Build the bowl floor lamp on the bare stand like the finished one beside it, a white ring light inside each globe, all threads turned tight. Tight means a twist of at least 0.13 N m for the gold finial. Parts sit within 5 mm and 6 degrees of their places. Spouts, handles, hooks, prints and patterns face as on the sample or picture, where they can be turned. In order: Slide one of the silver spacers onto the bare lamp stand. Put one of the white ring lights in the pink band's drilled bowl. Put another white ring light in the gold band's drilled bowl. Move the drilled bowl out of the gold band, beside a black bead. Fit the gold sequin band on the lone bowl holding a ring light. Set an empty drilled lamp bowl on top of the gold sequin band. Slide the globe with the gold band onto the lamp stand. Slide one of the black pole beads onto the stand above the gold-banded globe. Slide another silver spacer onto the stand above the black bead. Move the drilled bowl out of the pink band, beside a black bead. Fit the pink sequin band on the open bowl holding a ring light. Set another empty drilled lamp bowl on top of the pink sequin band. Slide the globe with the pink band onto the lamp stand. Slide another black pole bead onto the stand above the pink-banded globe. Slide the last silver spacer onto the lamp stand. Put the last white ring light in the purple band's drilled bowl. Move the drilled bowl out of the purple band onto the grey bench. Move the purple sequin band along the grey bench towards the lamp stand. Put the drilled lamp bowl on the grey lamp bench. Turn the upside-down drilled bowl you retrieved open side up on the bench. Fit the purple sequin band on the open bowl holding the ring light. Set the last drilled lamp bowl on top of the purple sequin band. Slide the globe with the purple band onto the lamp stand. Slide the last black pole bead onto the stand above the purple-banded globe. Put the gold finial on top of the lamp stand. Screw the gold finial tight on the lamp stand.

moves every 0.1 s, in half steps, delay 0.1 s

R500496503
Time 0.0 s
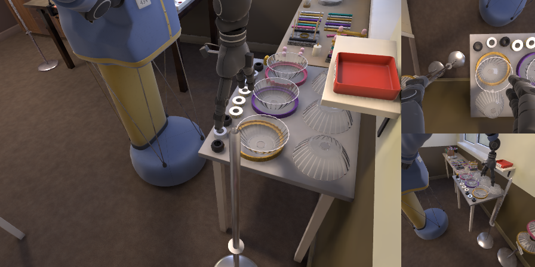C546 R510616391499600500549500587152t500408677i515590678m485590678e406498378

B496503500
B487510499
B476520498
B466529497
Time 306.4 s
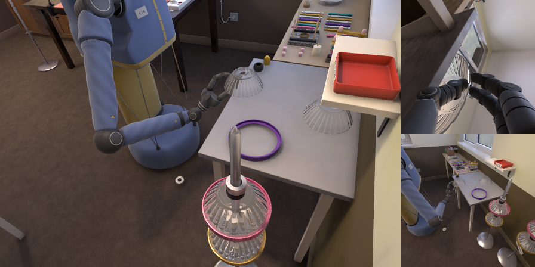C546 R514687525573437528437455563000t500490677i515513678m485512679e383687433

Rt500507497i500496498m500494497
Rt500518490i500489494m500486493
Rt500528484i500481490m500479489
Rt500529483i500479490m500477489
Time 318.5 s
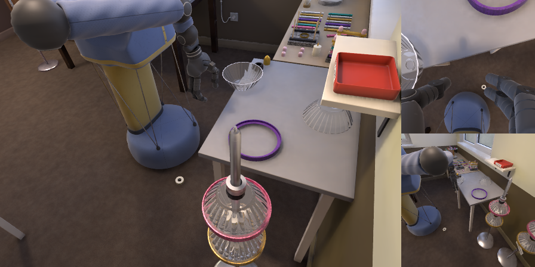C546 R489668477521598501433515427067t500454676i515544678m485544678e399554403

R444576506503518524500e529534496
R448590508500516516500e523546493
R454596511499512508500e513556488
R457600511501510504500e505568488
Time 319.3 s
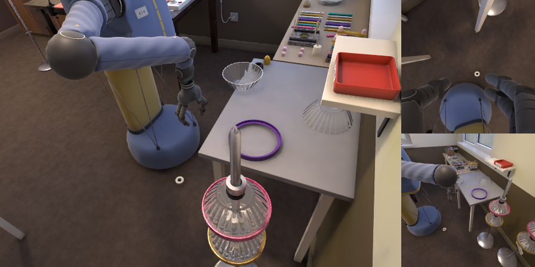C546 R468709479501600501417502445068t500454676i515544678m485544678e409574401

R461600510499510499500
R461602510500510500500
R463600509500508500500e493572498
R461600510500508500500
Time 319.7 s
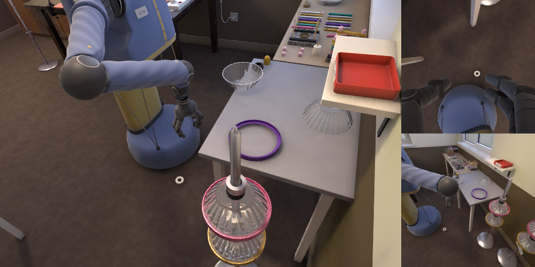C546 R460731481501600501413501451068t500454676i515544678m485544678e409590400

R464600513499510499500
R462600515499510499500
R464600513499508499500e491572505
R464600516500508500500
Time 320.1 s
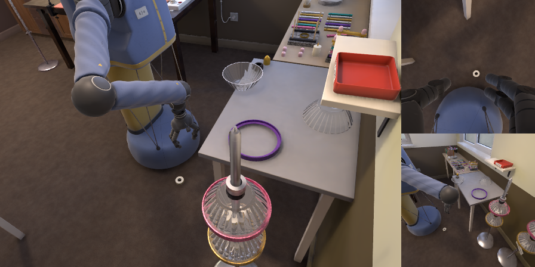C546 R452753484501600500410501457068t500454676i515544678m485544678e409607401

R464602516500508500500
R465602518500508500500
R465600518499508499500e492574515
R465600520499506499500e493572517
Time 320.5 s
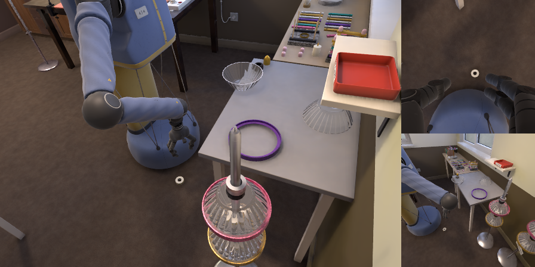C546 R444776487500600500407500462068t500454676i515544678m485544678e409623404

R466600522500506500500e492576521
R467600523500506500500e490576522
R467600523500506497500e494574527
R467600523500506497500
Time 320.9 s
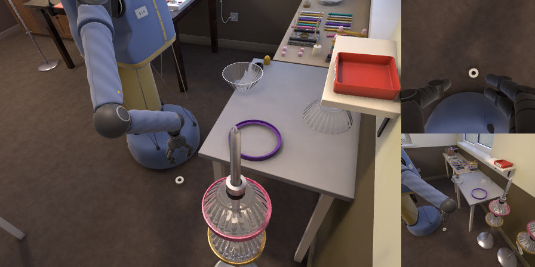C546 R437798492499600500406499466068t500454676i515544678m485544678e410639409

R469598525
R469600528500504500500
R470598526500506500500e502572538
R470598529e503572543
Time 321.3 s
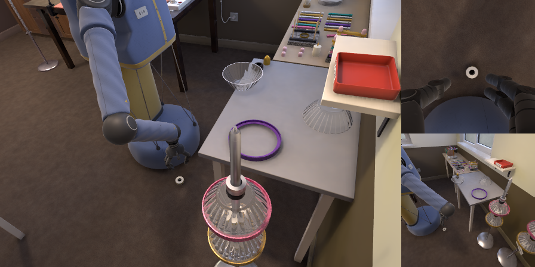C546 R430820497499600500405499470068t500454676i515544678m485544678e410655416

R471600528500504497500e500572545
R474598525500504497500e500572548
R482592519e497566545
R489588512e473568542
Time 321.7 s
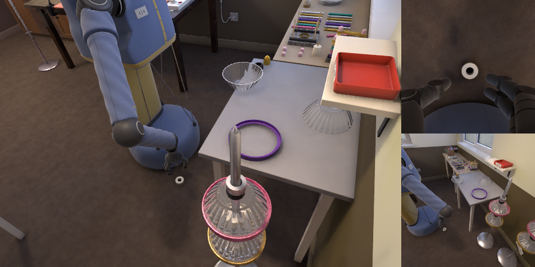C546 R424842502500600500404500472068t500454676i515544678m485544678e411671426

R495580507e449566539
R496558501499502499500e443552529
R497534500e452534518
R500514500e473518508
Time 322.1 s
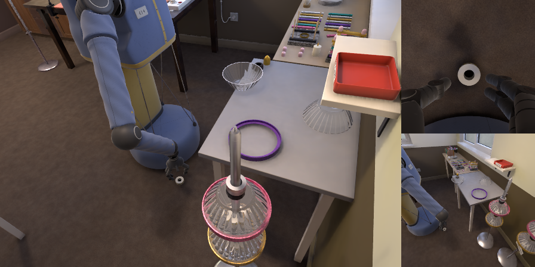C546 R423857504500600500404500473068t500454676i515544678m485544678e403684434

R500502500500500500500e489506502
hold
R499498501
R500500500
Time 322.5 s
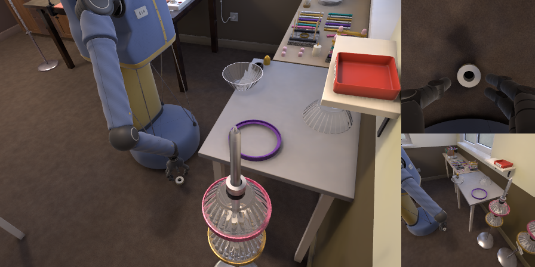C546 R423858504500600500404500473068t500454676i515544678m485544678e399686435

R500510497
R500520494
R500530494
R499534493
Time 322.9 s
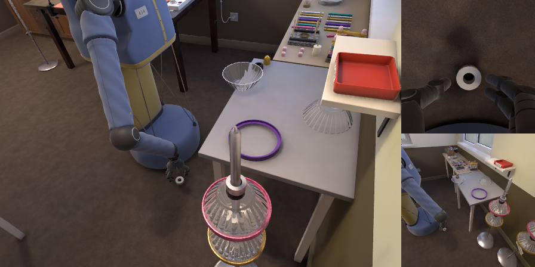C546 R424862503500600500404500473068t500454676i515544678m485544678e400687436

R500530494
R501522499
R501512501
hold
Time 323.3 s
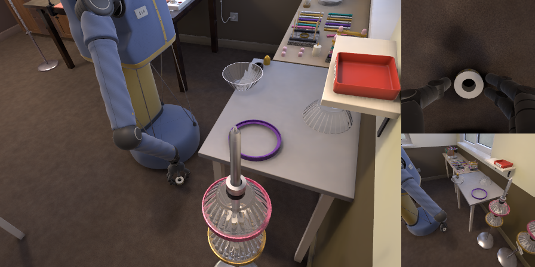C546 R424868502500600500404500473068t500454676i515544678m485544678e400691440

hold
Rt500504500i500496500m500496500
Rt500505500i500495500m500495500
Rt500505500i500495500m500495500
Rt500505500i500495500m500495500
Rt500505500i500495500m500495500
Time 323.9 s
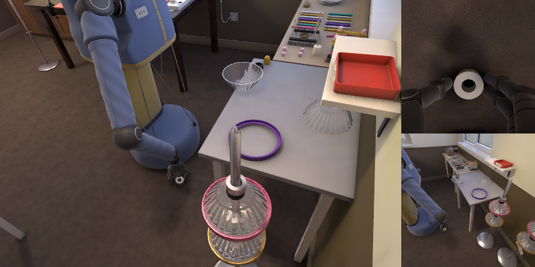C546 R424868502500600500404500473059t500459676i515540678m485540678e400691440

Rt500505500i500495500m500495500
Rt500505500i500495500m500494500
Rt500499500i500495500m500499500
Rt500502500i500499500m500498500
Rt500505499i500498499m500496499
Rt500509498i500496499m500494498
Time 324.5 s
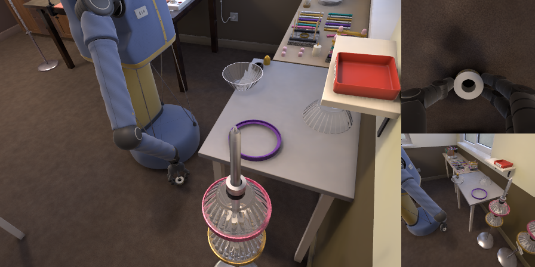C546 R424868502500600500404500473050t500462677i515535678m485536679e400691440

Rt500509498i500495499
Rt500509498i500494499m500493499
Rm500493499
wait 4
R500496497
hold
hold
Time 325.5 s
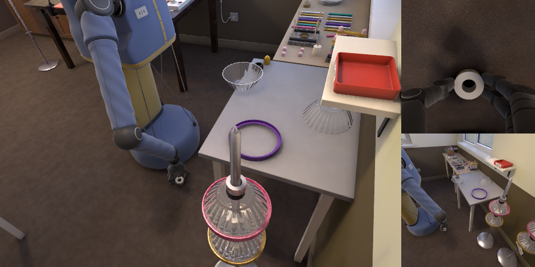C546 R424868502500600500404500473049t500464676i515534678m485536678e400691440

hold
R500496500
R500488500e501490501
R500476500e501478501
R500466500e501468501
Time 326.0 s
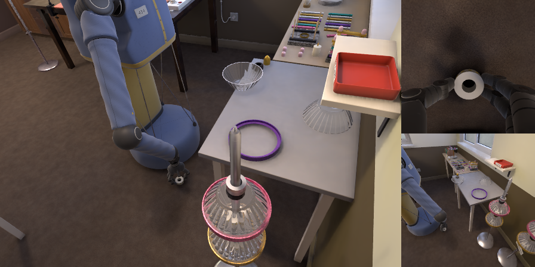C546 R424867502500600500404500473049t500464676i515534678m485536678e400690440

R500458500e500462500
R500446500e499452496
R500444500e499450496
R500448500e500454497
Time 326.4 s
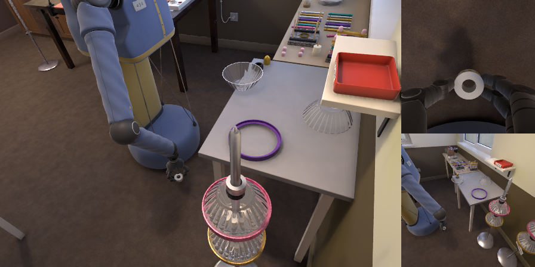C546 R424857502500600500404500473049t500464676i515534678m485536678e400682439

R501454501e499458499
R501458501e500460500
R499460501e500462503
R500458500e501460501
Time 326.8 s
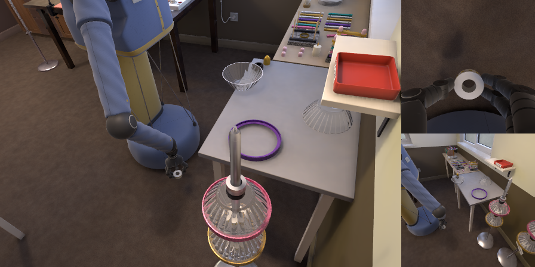C546 R424848502500600500404500473049t500464676i515534678m485536678e400672439

R500458500e501460501
R501456501e500458500
R499456501e497458500
R500454500e499458499
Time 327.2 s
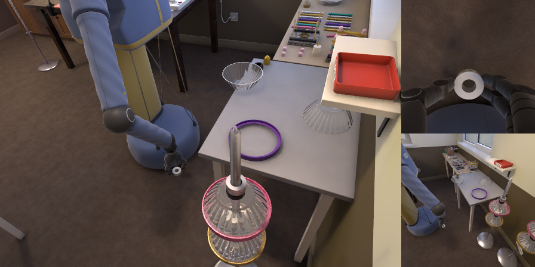C546 R424839502500600500404500473049t500464676i515534678m485536678e400664439

R500458500e500460500
R501460501e501462501
R499458501e500460500
R500458500e500460500
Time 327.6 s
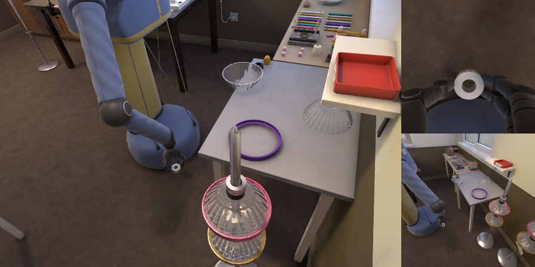C546 R424830502500600500404500473049t500464676i515534678m485536678e400655439

R500458500e499460501
R501456501e499458501
R499458501e500458503
R499468501e502464509
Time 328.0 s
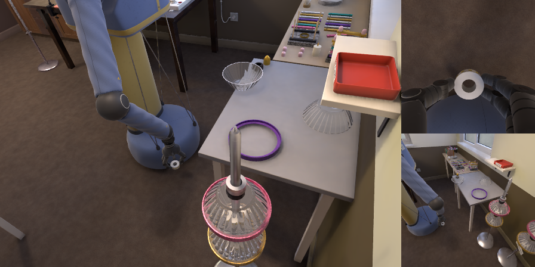C546 R424822502500600500404500473049t500464676i515534678m485536678e400646439

R499478501e501476507
R500488500
hold
hold
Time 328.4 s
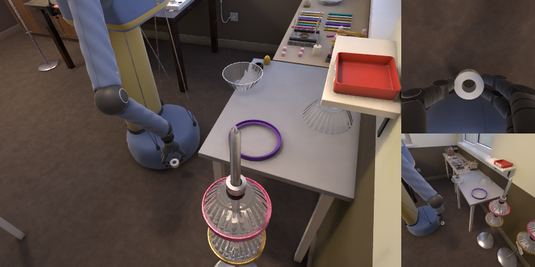C546 R424818502500600500404500473049t500464676i515534678m485536678e401641441

hold
hold
R504486502500502500500
R510474502500504500500
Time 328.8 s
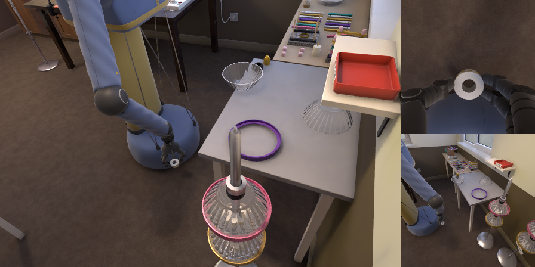C546 R424818502500600500404500473049t500464676i515534678m485536678e401641440

R520454504500510500500
R526434509500514500500
R536414511500518500500
R539402511500522500500
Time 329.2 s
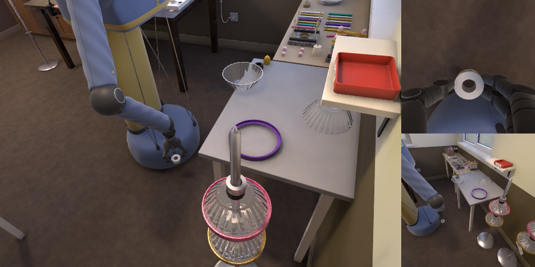C546 R428807503500600500402500481049t500464676i515534678m485536678e399637436

R543398513501522499500e494458463
R545396511503522500500
R543398513501522501500
R543396513501522501500
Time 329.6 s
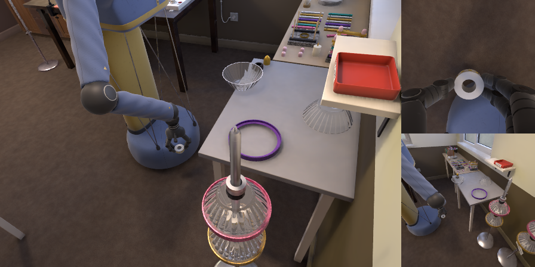C546 R437786505501600501400501498049t500464676i515534678m485536678e398628428

R544396514500522500500
R543398513500522500500e514468480
R543398513501522501500
R543396513501522501500
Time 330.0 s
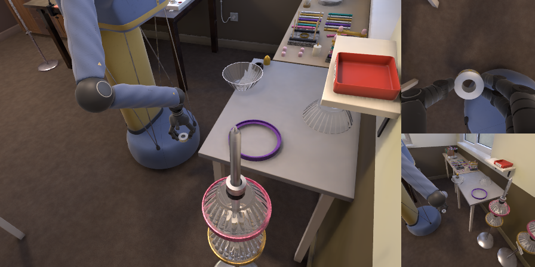C546 R446764508501600501401501514049t500464676i515534678m485536678e398621423

R543396513501524501500
R542398514500524500500
R542396514499522501500e545468490
R542396514500522503500e553464491
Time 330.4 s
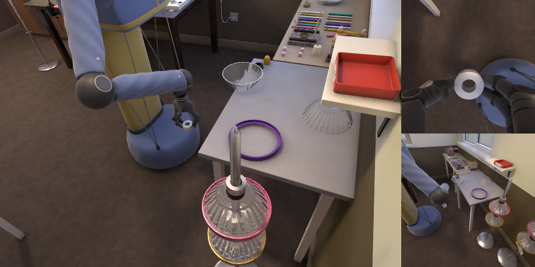C546 R455743510502600502405501530049t500464676i515534678m485536678e402615420

R543394515500522503500e553462491
R540396515500522500500e553462496
R540396515499522501500e557460495
R539394514500522503500e558456497
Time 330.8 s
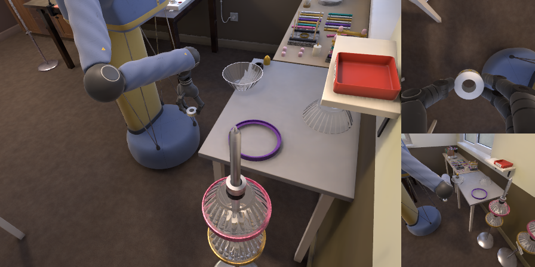C546 R464721512502600502411501545049t500464676i515534678m485536678e413608418

R540392515500522503500e561450497
R537396515499522501500e560450498
R537392518500524500500e561444500
R534394518500522503500e567428497
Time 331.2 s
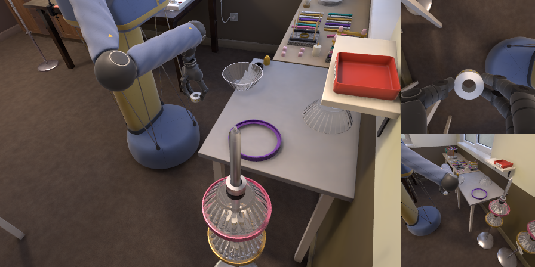C546 R472699515503600502419501559049t500464676i515534678m485536678e425598417

R536392516500522503500e572406497
R537394515499522501500e574390499
R537396515499522501500e566392503
R543398515501522501500e554394503
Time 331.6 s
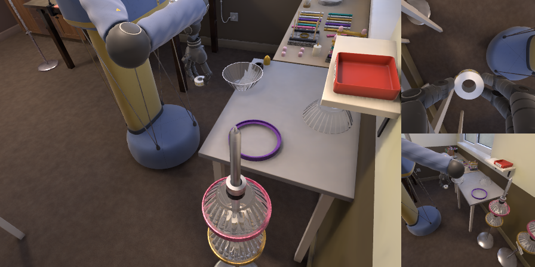C546 R480676518503600501430501572049t500464676i515534678m485536678e440579418

R559410512501522501500e546408507
R573428507500520503500e544424514
R585456502499518501500e547416520
R592476499500514500500e549394526
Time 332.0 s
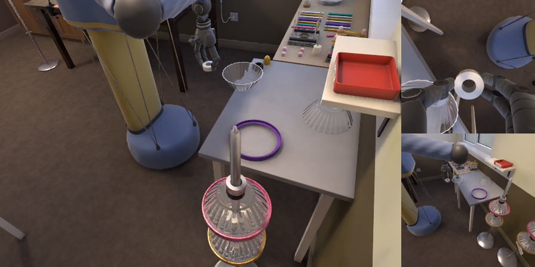C546 R493660519502600501442500582049t500464676i515534678m485536678e452559420

R597492498500512500500
R600500495501510499500
R597508492501510499500
R596508490500510497500
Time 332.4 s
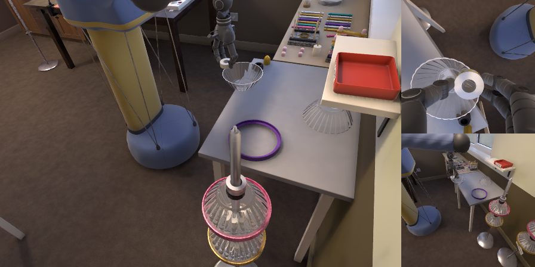C546 R514659518502600501450500586049t500464676i515534678m485535678e462546426

R591508494499510499500
R582506497499508499500
R560504498500506497500
R537502499500504497500
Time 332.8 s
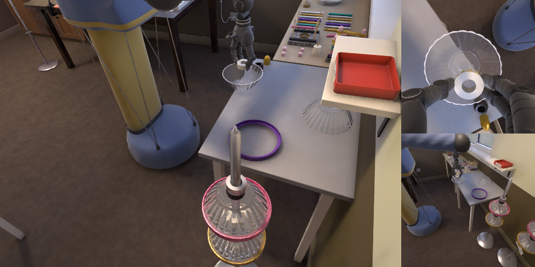C546 R533661516501600501456500590049t500464676i515534678m485535678e469548432

R516500500
R504498502
hold
R498496504499500499500
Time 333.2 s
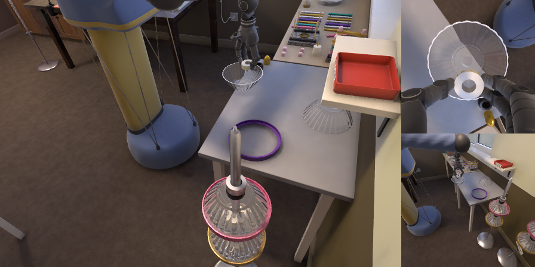C546 R536662516502600501457500590049t500464676i515534678m485535678e471548433

hold
R499498501
R492506497e499494499
R482514492499500501500e496484496
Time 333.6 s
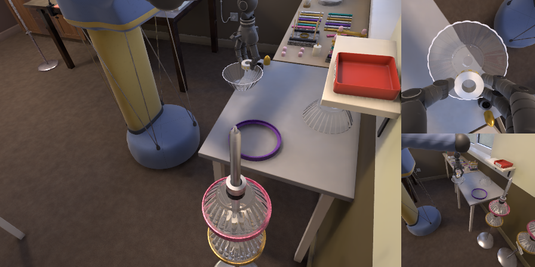C546 R536662516503600501457500590049t500464676i515534678m485535678e471548433

R471528485497500503500e496476496
R466544482497500503500e501468499
R474558486
R486562493499500501500e504526504
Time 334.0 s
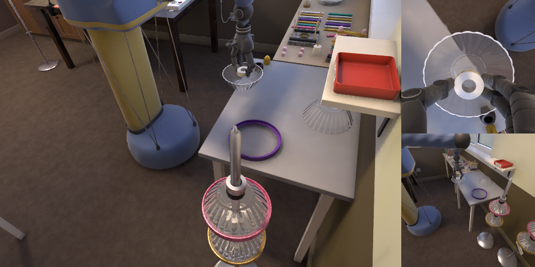C546 R530670512501600499457502590049t500464676i515534678m485535678e471543433

R496552498
R497540503
R498528504
R500516503t500506499i500495499m500495499
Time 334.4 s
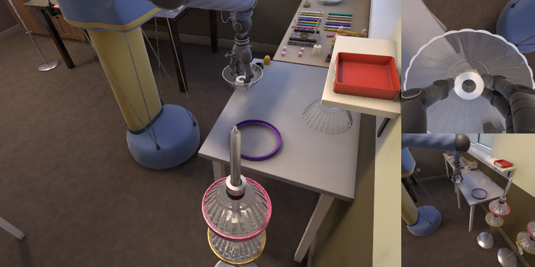C546 R529681511500600498457502590049t500464676i515534678m485535678e471548434

R500508503t500502500i500498500m500498500
Rt500499500i500501500m500501500
Rt500498500i500502500m500502500
Rt500497500i500504500m500504500
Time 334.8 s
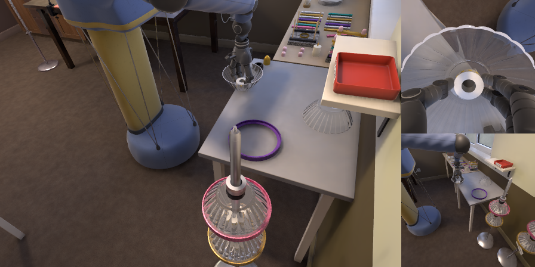C546 R529683512501600499457502590051t500462677i515535678m485536678e472550434

hold
Ri500503500
Ri500502500
Rt500499500
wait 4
R498498504
hold
hold
